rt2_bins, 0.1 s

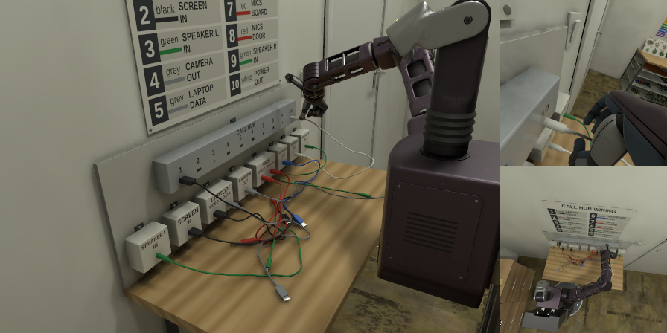R 506 -499 1067, 41 -2 -91, -12 -99 -4, 11, tips 14 23 90, 14 57 91, 6 36 60, -8 34 52, -19 34 46. Base. Camera 7 600 1422, 51 -77 -40, -84 -53 -5

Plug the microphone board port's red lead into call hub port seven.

0 117 128 131 128 128 128 220 128 128 128 128 128 128 128 128 128 128 128 129 129 128 129 128 128 128
